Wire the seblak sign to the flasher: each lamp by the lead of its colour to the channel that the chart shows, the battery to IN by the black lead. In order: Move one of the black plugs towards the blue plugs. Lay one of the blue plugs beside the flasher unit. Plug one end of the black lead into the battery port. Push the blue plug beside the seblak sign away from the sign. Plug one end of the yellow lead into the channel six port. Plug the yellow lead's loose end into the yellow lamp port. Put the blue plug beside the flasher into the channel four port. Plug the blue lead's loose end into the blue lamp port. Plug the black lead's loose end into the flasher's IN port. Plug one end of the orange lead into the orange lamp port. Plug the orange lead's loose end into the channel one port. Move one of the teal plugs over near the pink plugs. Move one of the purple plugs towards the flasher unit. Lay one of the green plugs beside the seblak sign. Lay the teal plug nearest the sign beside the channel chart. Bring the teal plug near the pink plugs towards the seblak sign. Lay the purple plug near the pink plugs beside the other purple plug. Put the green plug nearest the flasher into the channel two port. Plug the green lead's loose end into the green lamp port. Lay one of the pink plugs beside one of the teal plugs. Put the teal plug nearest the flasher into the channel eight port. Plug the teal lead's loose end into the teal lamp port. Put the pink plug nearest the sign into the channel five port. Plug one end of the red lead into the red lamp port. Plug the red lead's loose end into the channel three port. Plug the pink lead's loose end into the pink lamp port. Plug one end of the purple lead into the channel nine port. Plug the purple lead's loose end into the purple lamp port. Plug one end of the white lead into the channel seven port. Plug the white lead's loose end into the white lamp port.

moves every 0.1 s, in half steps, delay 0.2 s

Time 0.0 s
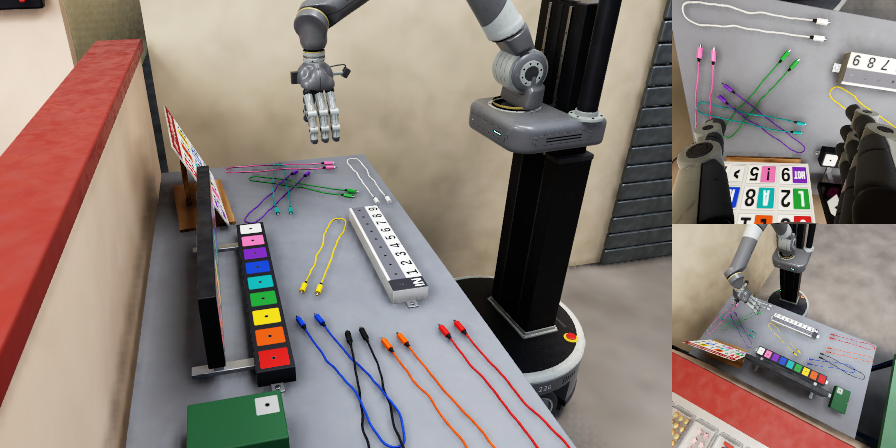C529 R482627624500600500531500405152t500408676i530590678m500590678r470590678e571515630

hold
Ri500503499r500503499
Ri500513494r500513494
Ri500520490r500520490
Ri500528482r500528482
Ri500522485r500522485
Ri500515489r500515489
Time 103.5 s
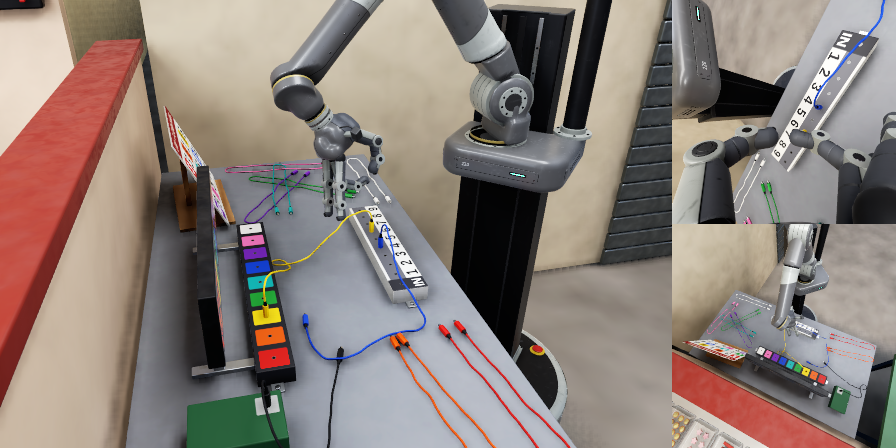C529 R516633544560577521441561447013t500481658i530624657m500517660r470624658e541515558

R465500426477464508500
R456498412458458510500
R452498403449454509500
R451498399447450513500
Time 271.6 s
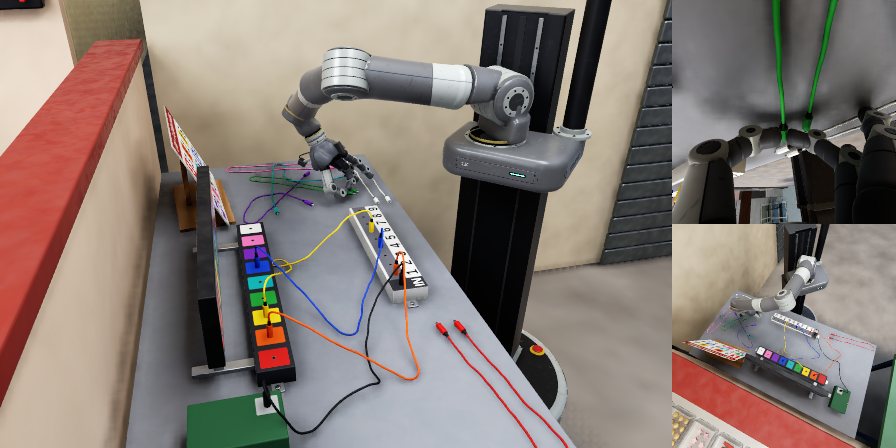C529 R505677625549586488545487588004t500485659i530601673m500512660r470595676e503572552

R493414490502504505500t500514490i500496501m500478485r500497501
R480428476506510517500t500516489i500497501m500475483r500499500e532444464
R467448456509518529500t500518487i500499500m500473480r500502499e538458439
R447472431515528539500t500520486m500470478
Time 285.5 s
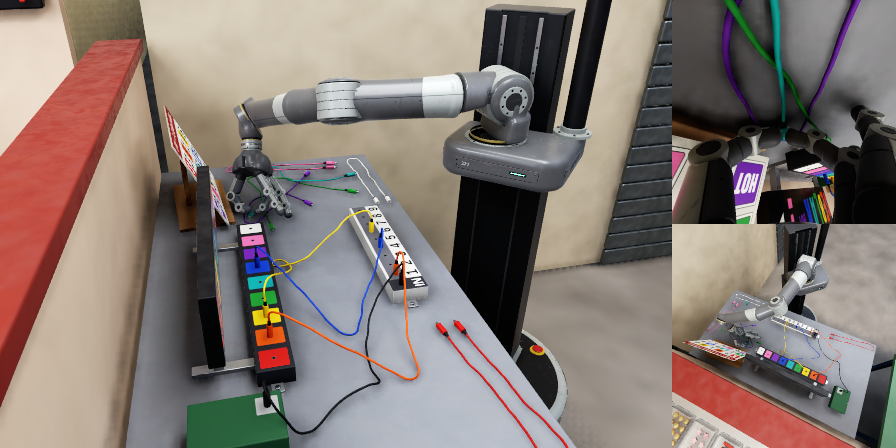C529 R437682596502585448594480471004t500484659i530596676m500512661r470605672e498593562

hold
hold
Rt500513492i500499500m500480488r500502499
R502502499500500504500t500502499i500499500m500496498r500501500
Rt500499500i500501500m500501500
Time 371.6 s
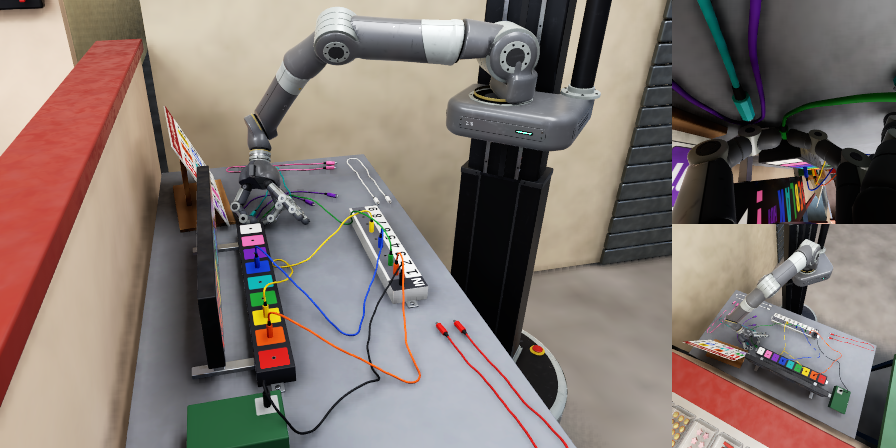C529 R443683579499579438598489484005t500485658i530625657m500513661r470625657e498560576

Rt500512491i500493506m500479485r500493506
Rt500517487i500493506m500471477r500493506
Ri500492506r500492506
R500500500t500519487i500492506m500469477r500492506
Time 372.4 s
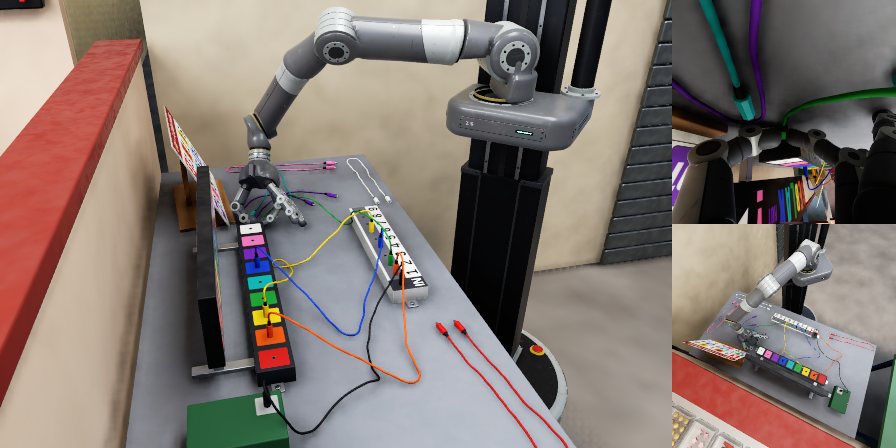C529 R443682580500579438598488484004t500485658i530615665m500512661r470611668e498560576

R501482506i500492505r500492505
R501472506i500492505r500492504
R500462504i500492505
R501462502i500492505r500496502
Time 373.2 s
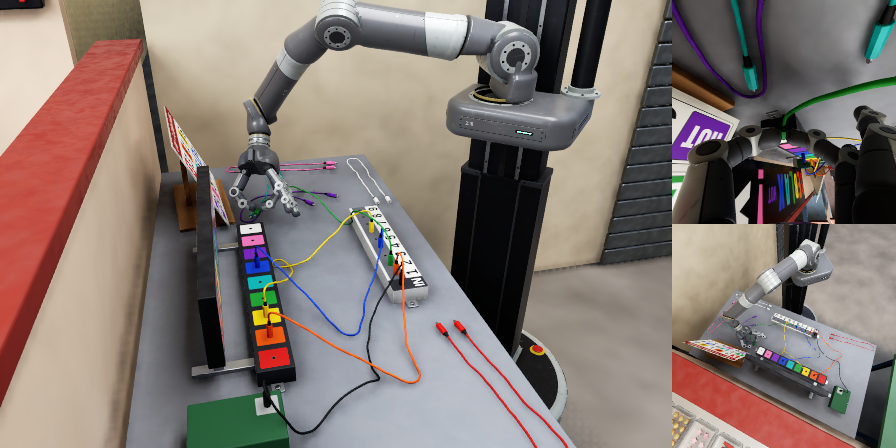C529 R443671581499579438598489484004t500485658i530597675m500512661r470596676e499551575

R500500500
hold
R500492500
R500478500
R502456499
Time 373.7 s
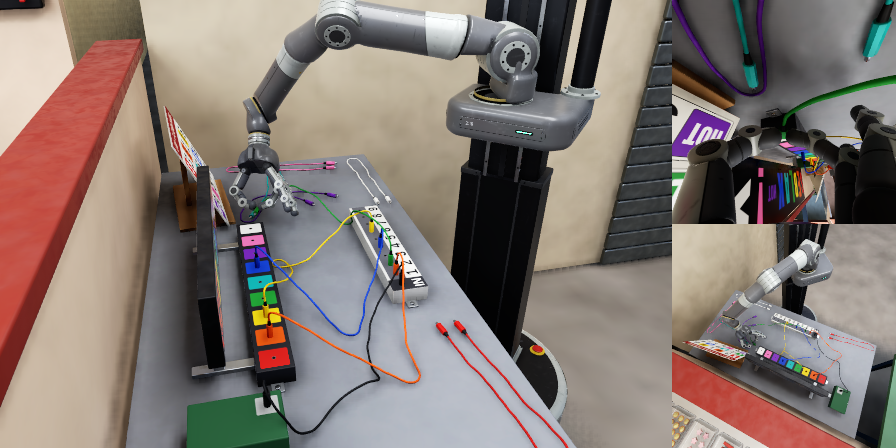C529 R443671581499579438598489484004t500485658i530595676m500512661r470595676e499550576

R500436500
R499420498
R500410496503498501500
R504408480516496506500
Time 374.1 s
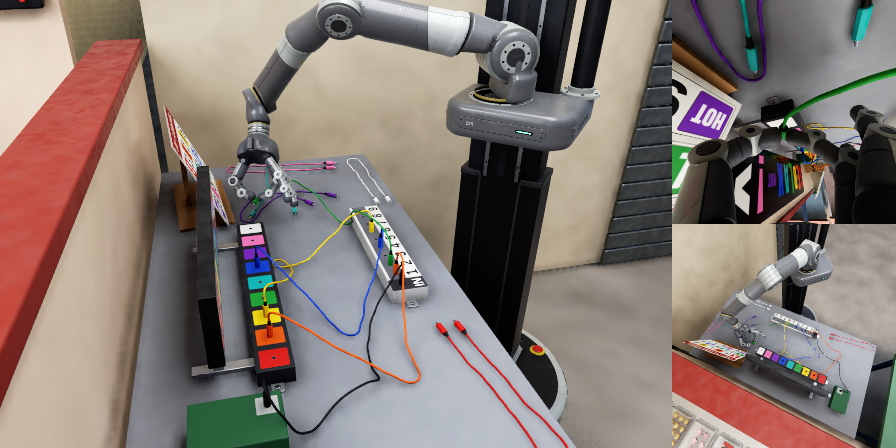C529 R443660581499579438598489484004t500485658i530595676m500512661r470595676e502540574

R508416459531492510500
R511438440540488511500
R512462433542484512500e562438385
R512476433542482512500e566456387
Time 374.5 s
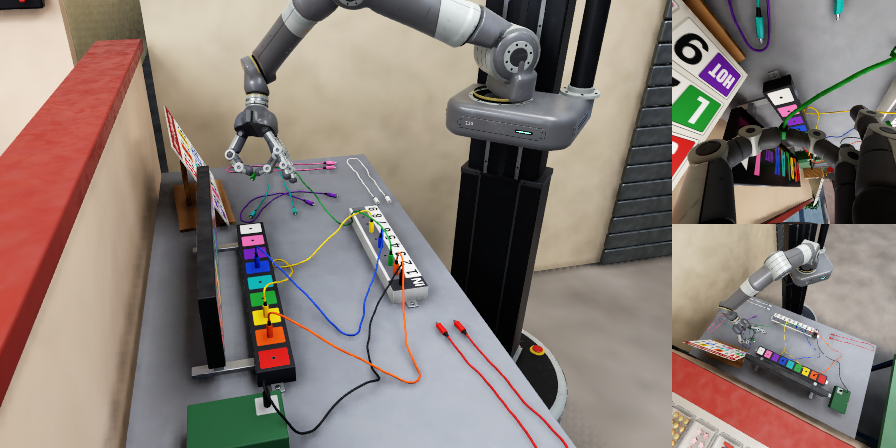C529 R444641575496587452599497486004t500485658i530595676m500512661r470595676e512522556

R513484422543478509500e569476384
R517492405542474505500
R516498390538468503500
R520500377531462501500
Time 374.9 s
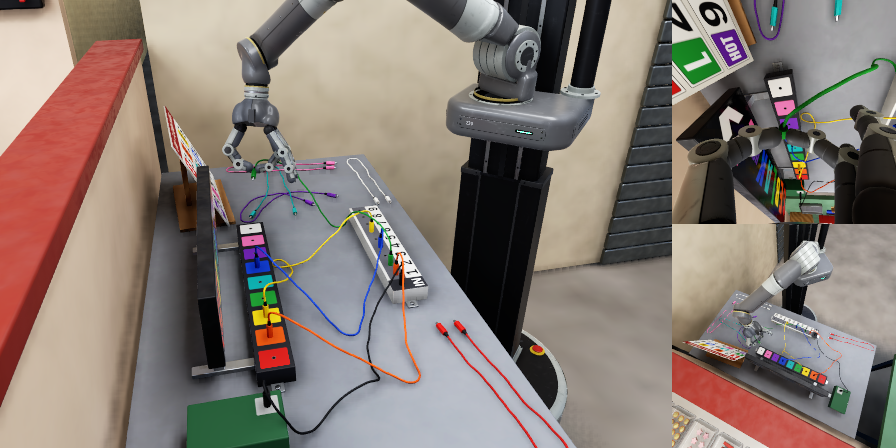C529 R447636560493598480600507502004t500485658i530595676m500512661r470595676e527515532

R524502369523460503500
R527502365518458505500
R524500369518460512500
R524500373524462520500
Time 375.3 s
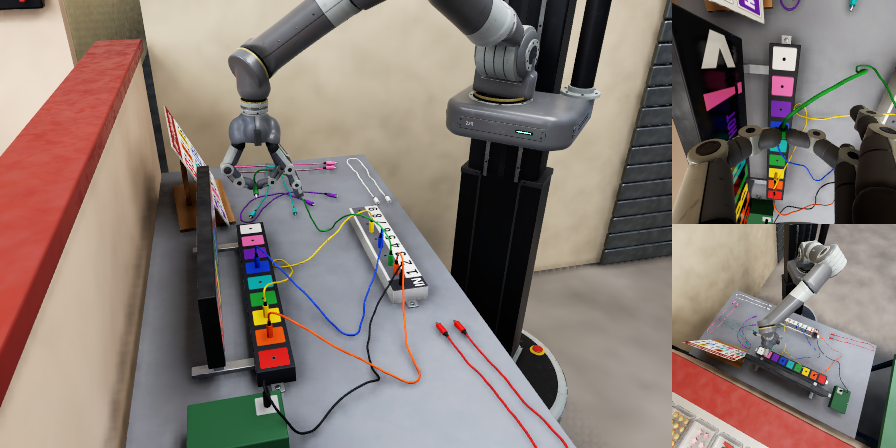C529 R452637533493600499594506532004t500485658i530595676m500512661r470595676e541517513

R526504387529466526500
R523508404535472530500
R519508419541478532500
R516512427541482532500
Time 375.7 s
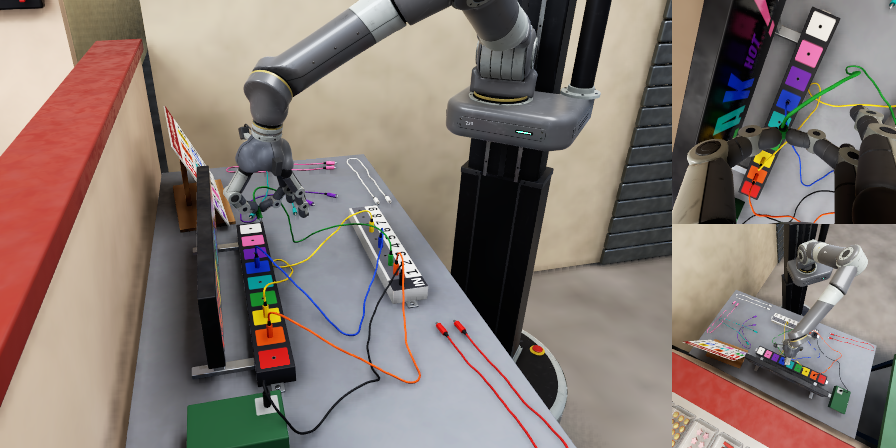C529 R457637507476596515580511559004t500485658i530595676m500512661r470595676e563525495

R514522439540486530500
R512530449541490528500
R508538455537492525500
R508560464533494520500
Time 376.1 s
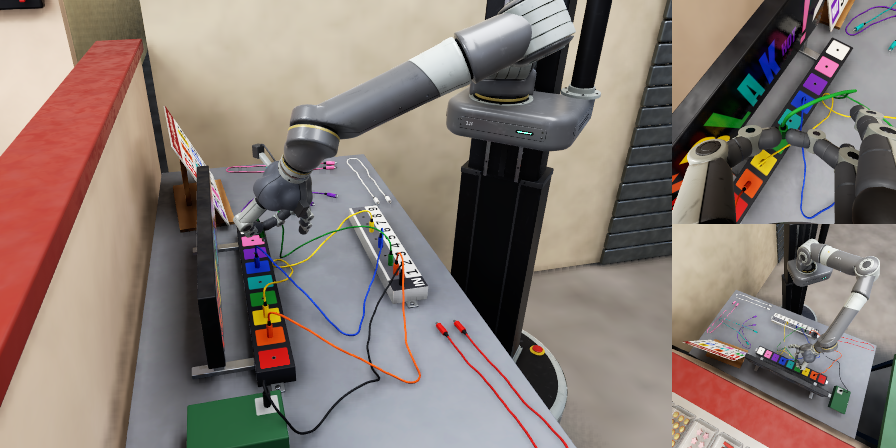C529 R460640492453580538569507572004t500485658i530595676m500512661r470595676e584551480

R505580476525496517500
R500584491513498510500
R500574500503498503500e499570507
R499552503e496548506
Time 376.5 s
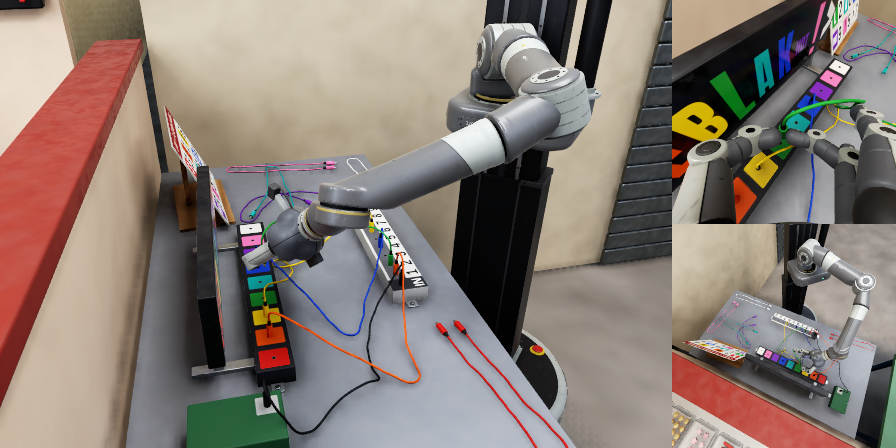C529 R461654485441562551566500575004t500485658i530595676m500512661r470595676e589578479

R500532500e500530504
R500514500t500521486m500469476
hold
hold
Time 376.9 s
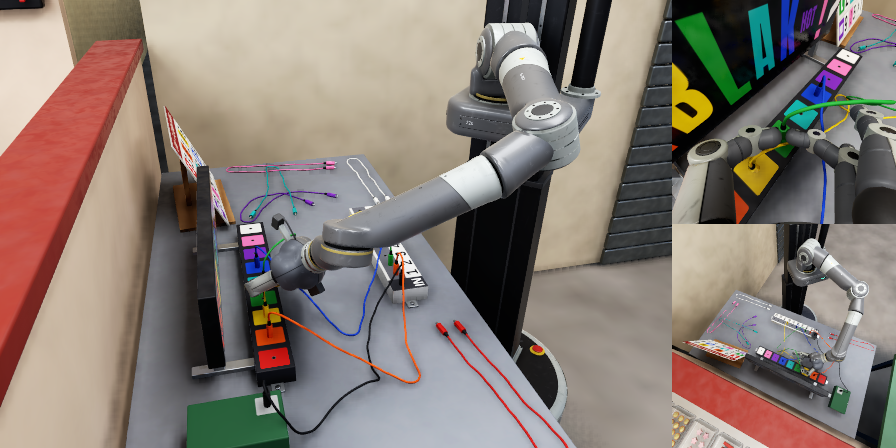C529 R461664485440561552566500576004t500485658i530595676m500512661r470595676e589586480

hold
hold
R495504504496500495500
R490508507490500493500
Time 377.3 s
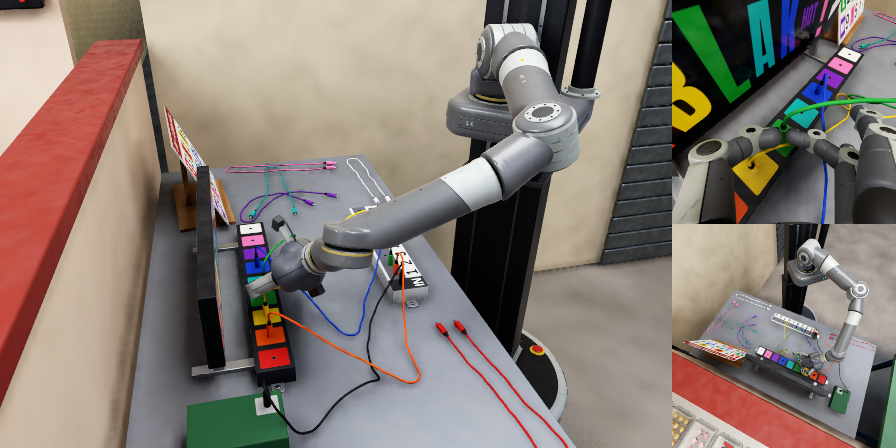C529 R461664485440562551565500576004t500485659i530595676m500512661r470595676e589586480

R488510508489500494500
R490510507489500496500
R495510502
R500512500497500499500
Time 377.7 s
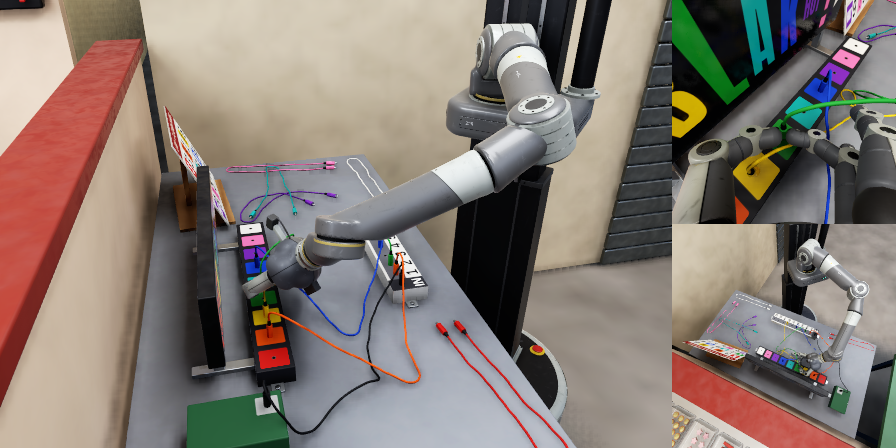C529 R458666486443568547566503575004t500485659i530595676m500512661r470595676e586582479

R500508500499500498500
hold
hold
hold
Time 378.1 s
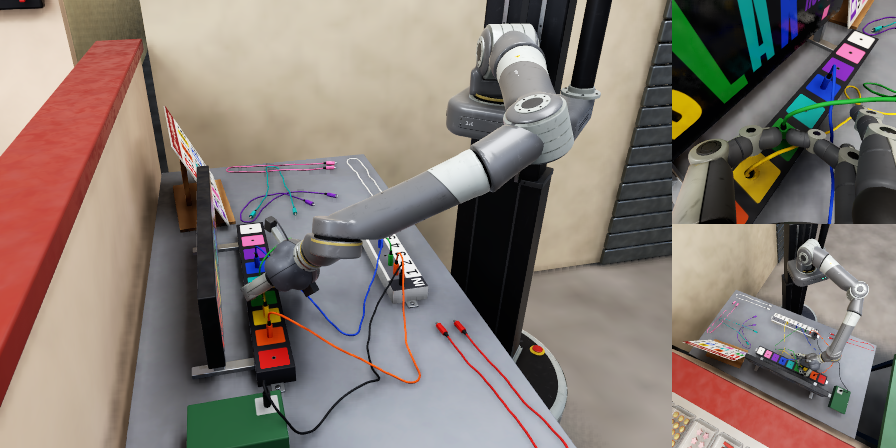C529 R458668486444569546565503576004t500485659i530595676m500512661r470595676e585582480

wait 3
R500504500
R500510500
R500512500
R500510500
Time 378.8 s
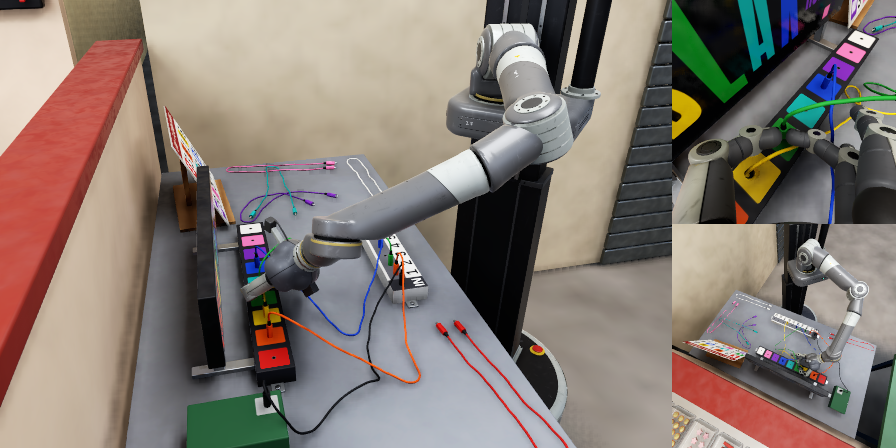C529 R458669486444569546565503575004t500485659i530595676m500512661r470595676e585582480

R501508502
hold
hold
R502506499
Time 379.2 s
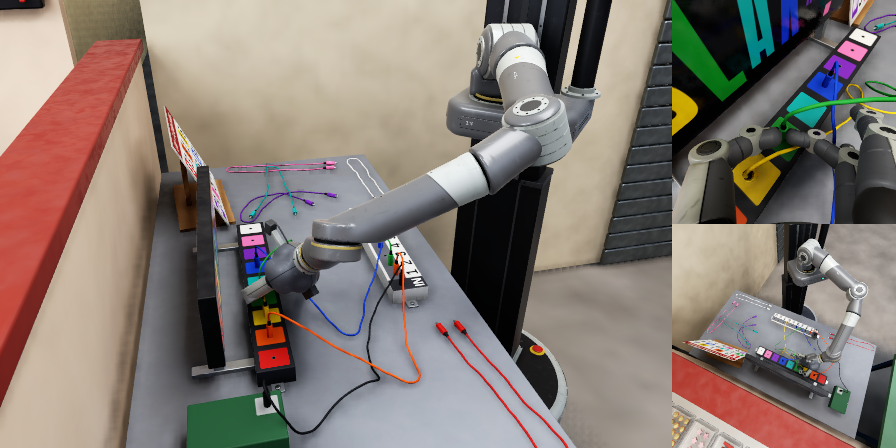C529 R458670486443569546565504576004t500485659i530595676m500512661r470595676e584583480

R504506498
R504506498
R504508498
R504514498
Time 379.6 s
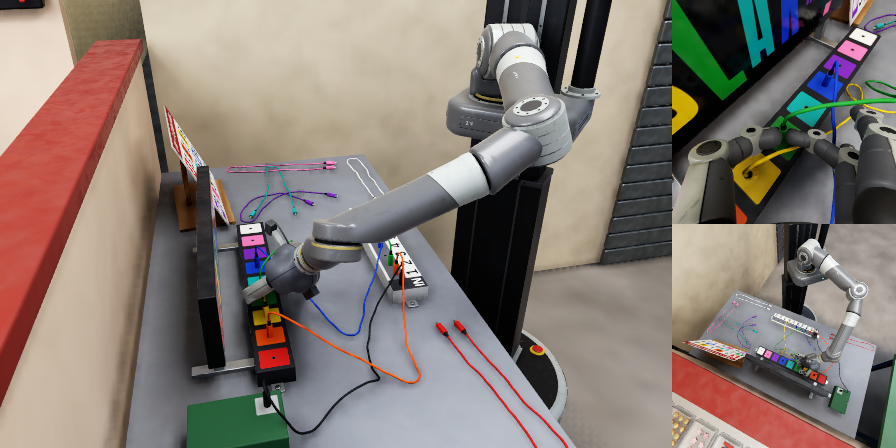C529 R458670486443568546565504576004t500485659i530595676m500512661r470595676e585583480

R502518499
R502522499
R502524499
R500520500
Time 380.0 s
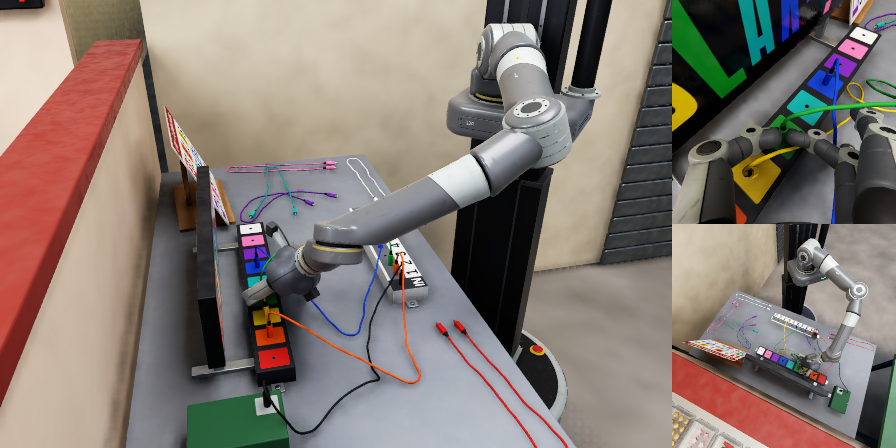C529 R459671486443568546565504576004t500485659i530595676m500512661r470595676e585584480

hold
R500514500
hold
R500512500
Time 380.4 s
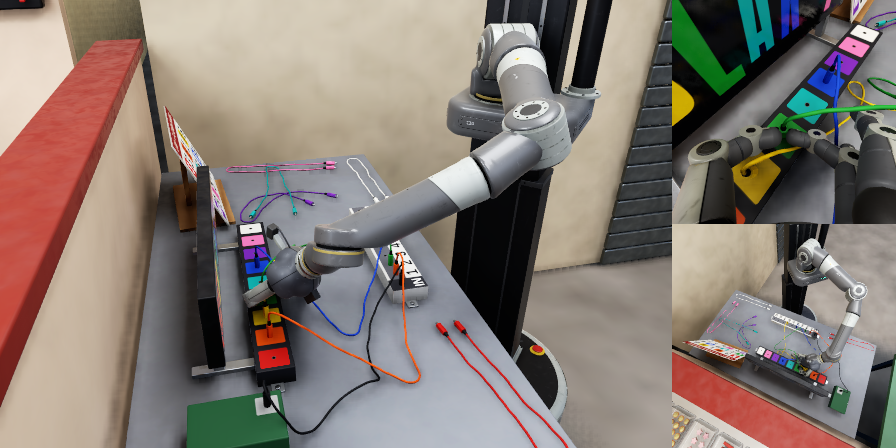C529 R459671486443568546565504576004t500485659i530595676m500513661r470595676e585585480

hold
hold
R499502498500500500500
hold
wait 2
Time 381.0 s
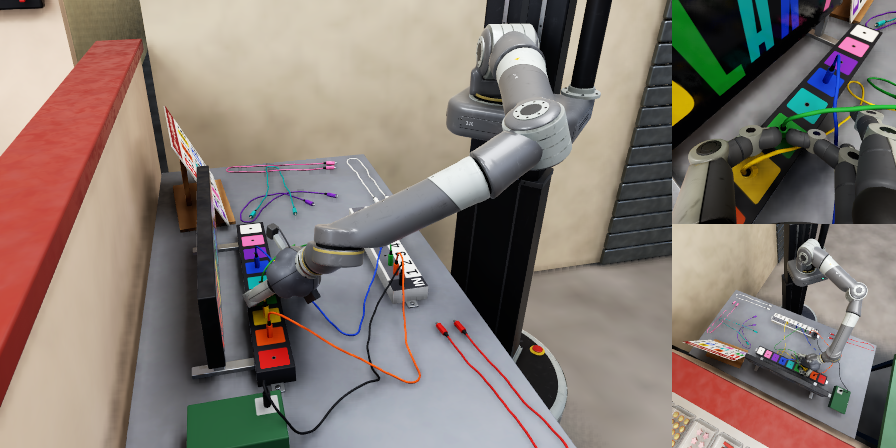C529 R459671486443568546565504575004t500485659i530595676m500512661r470595676e585585480

R500500500
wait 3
Rt500520486m500469477
Rt500513491i500509496m500478485r500508495
Rt500500496i500517491m500496495r500520488
Rt500492499i500521487m500508499r500521488
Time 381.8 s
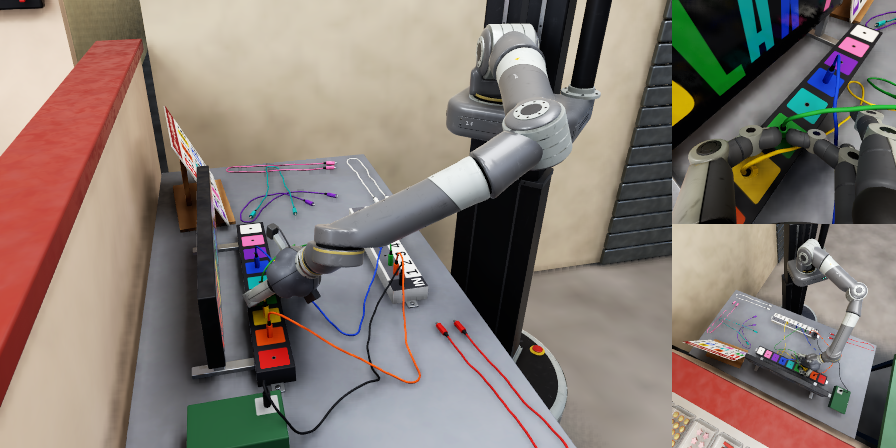C529 R459671486443568546565504576004t500485659i530596676m500512661r470596676e585585480

Rt500490499i500516489m500510499r500517489
Ri500513490m500512500r500514489
Rt500495500i500510492m500506501r500507494
Rt500499500i500507494m500502501r500504497
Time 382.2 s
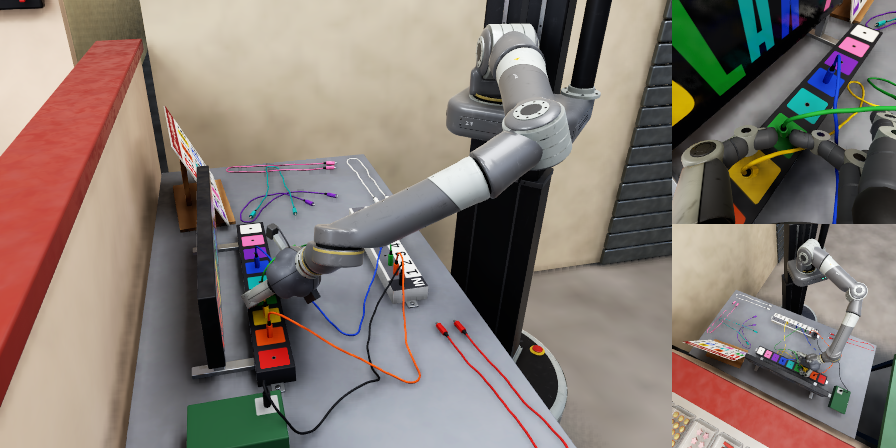C529 R459671486443568546565504576020t500477658i530618663m500520660r470617664e585585480

Rm500499501r500505496
Rm500499500r500503497
hold
R500504500r500503497
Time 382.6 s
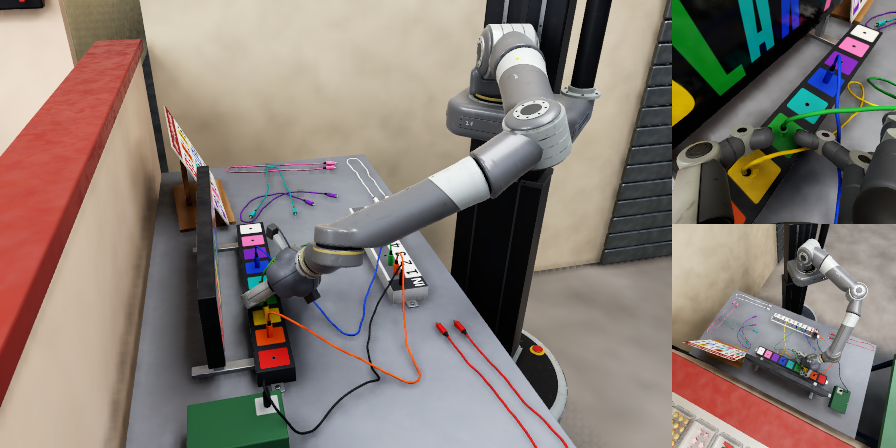C529 R459671486443568546565504576023t500476658i530624657m500522660r470623659e585585480

R504504498
R508486494
R515464489r500504496
R518448486
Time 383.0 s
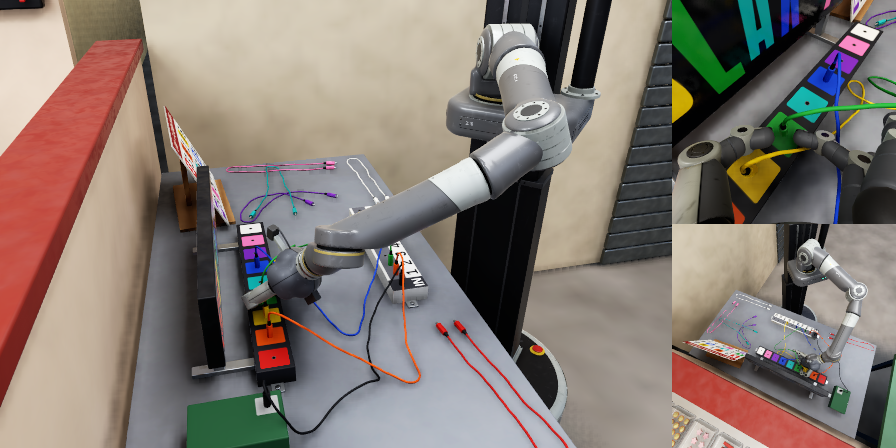C529 R460671485443568546565504576022t500476658i530624657m500522660r470622659e586584480

R517440488
R510434493r500504496
R505430496499500498500
R500418500495498494500
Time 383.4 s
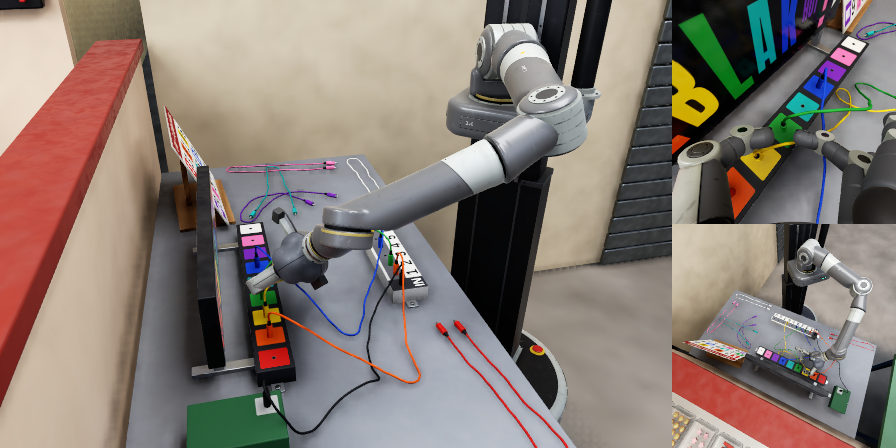C529 R463658482443568545565504576022t500476658i530624657m500522660r470622660e591575478

R498410501488496488500
R498418505478490475500e477378512
R497432508467486465500e456370524
R495454509462482460500e435378536
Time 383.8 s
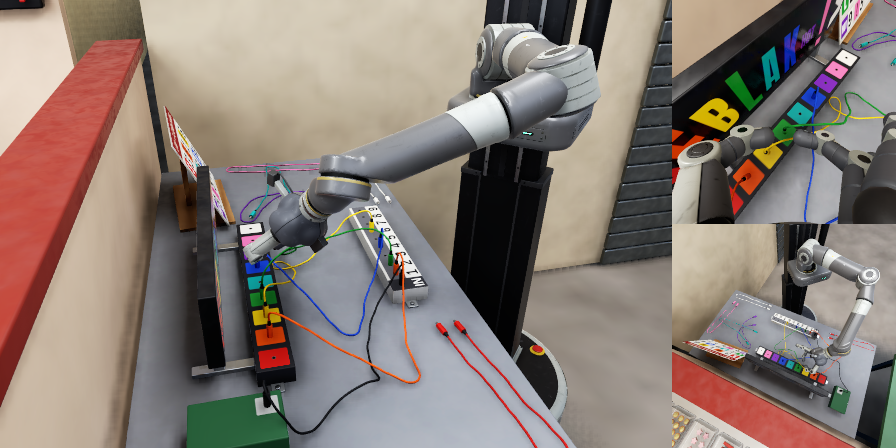C529 R463640482449578536562505578022t500476658i530624657m500522660r470622660e590554479

R494472507462476458500e419394545
R494486505462472464500e415410551
R495494504464470472500e418418556
R498498505466470482500
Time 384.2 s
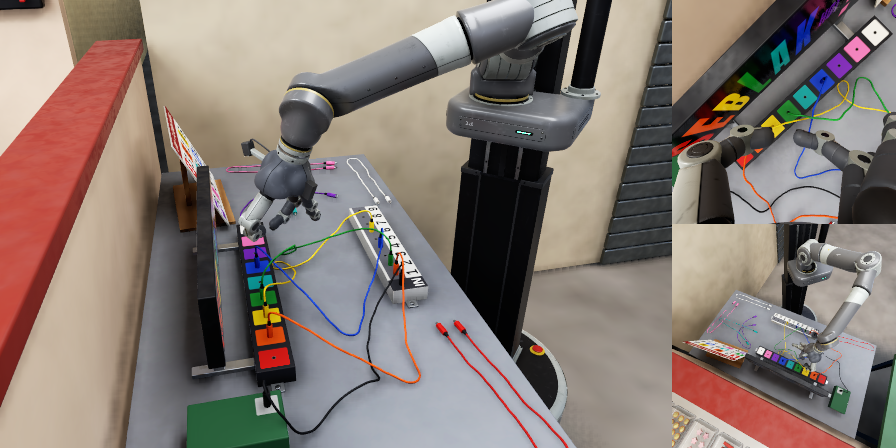C529 R463633483471596504550512586022t500476658i530625657m500522660r470622660e574530489

R500500504464470492500
R500502504458472499500
R501502506453476503500
R499502507451480504500
